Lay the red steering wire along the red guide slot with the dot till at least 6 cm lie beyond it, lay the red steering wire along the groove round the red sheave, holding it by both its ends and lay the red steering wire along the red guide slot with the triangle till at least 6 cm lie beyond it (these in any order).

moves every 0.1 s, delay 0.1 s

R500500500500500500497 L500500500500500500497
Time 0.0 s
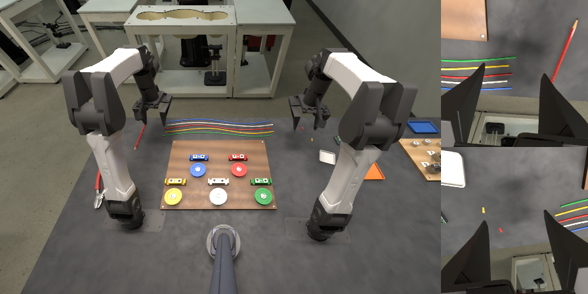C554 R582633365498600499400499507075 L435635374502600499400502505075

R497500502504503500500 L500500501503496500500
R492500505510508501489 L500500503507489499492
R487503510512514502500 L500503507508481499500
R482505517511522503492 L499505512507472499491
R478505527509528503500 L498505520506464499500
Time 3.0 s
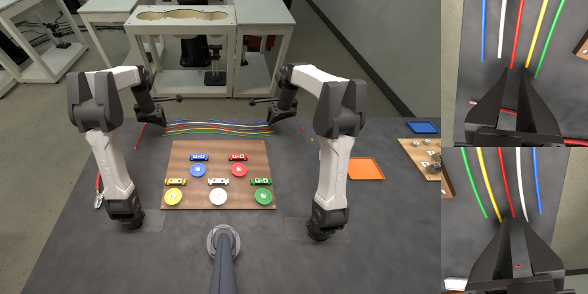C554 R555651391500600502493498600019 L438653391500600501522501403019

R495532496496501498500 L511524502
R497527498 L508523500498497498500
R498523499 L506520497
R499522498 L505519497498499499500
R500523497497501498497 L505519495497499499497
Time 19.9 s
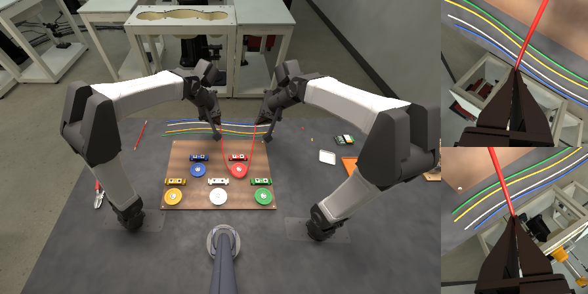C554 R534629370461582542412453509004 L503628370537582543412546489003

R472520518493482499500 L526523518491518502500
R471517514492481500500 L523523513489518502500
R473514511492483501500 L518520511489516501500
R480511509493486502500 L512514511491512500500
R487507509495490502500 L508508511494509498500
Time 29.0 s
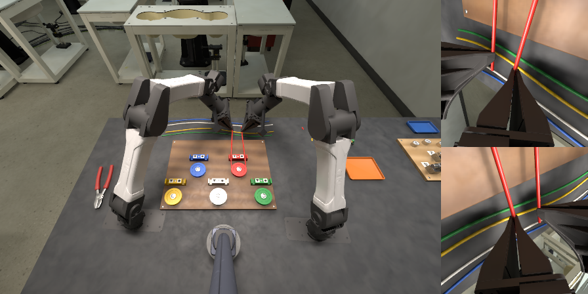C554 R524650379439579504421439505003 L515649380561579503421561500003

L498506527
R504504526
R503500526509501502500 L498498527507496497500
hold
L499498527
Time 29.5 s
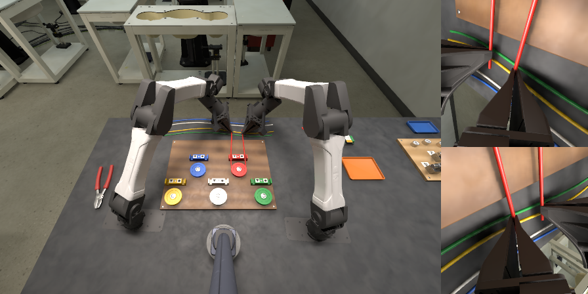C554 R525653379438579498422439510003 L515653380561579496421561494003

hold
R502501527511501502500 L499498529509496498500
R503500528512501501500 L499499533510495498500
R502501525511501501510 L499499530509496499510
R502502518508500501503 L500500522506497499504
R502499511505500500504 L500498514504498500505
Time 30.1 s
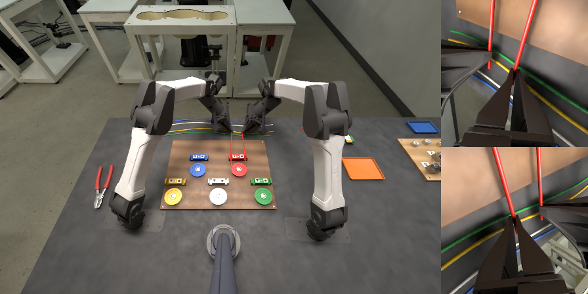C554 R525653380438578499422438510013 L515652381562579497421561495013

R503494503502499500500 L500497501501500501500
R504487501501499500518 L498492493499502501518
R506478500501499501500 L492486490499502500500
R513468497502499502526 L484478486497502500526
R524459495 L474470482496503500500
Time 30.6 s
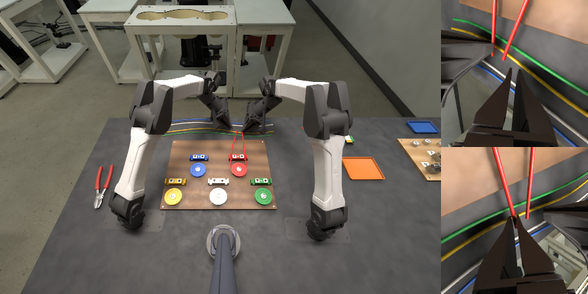C554 R526652381438578501422438508018 L514651384563578500422562496020

R535451488502500502510 L464459477496503499510
R544442479502500503500 L455448473
R545441472501499503504 L453445470499502498505
R540447465499498503500 L457447468
R529462463 L467458470
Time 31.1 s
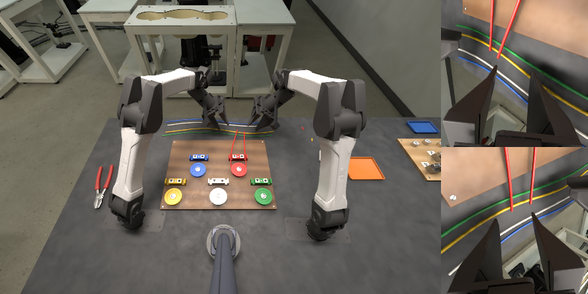C554 R537642379438578503422438509045 L504642380561579497421561494045

R516478468 L480472476
R507488476495497502500 L489486482497503498500
hold
hold
hold
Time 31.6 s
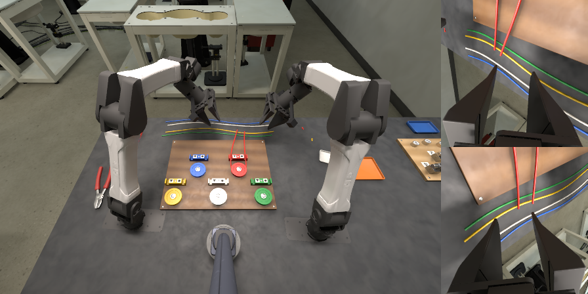C554 R544634372438578500422438510045 L496632374562579498421562496045

hold
hold
hold
hold
hold
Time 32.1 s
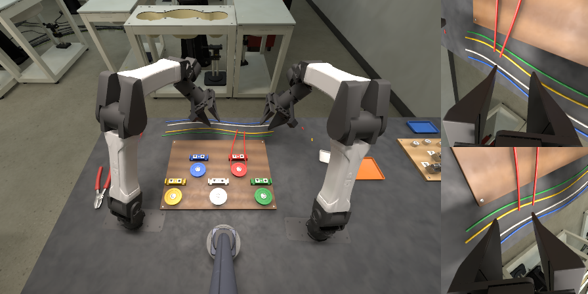C554 R544634371438578499422438510045 L496632374562579497421562496045

hold
hold
hold
hold
hold
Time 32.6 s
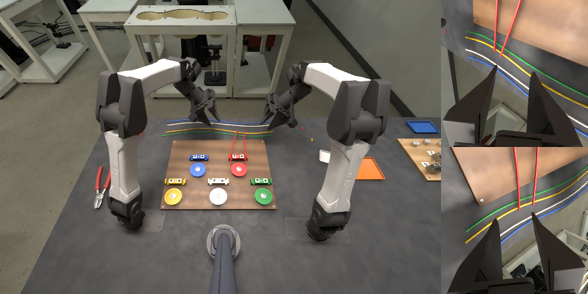C554 R544634371438578499422438510045 L496632374562579497421562496045

done
